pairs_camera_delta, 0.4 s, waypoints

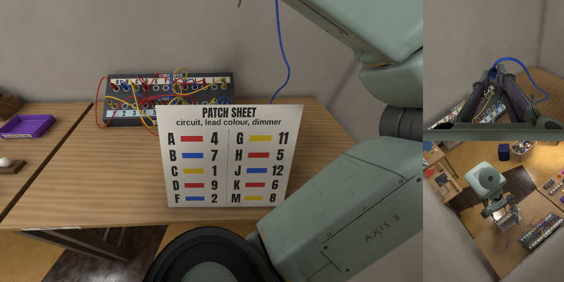R 60 -321 319, 38 -44 81, 84 53 -10, 15. Base. Head -2 47. Camera 1312, 0 -68 -73

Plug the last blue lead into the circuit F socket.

position x=+0 y=+0 z=+0 grip=-14 | base forward=-5 left=+76 turn_left=+0.2
